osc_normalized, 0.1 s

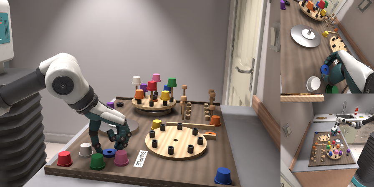R 509 -382 26, 1 0 -100, 86 51 1, 35, tips 15 22 124, 24 72 125, 7 71 125, -10 40 66, -22 39 60. Base. Camera 606 -1037 350, -3 96 -26, 100 3 0

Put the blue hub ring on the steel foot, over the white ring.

[0.000, 0.000, 0.000, 0.000, 0.000, 0.000, 0.31, 0.000, 0.013, 0.000, 0.001, -0.013, 0.001, 0.000, -0.012, -0.004, 0.000, 0.000, 0.000, 0.000, 0.000, 0.000, 0.000, 0.000, 0.000]
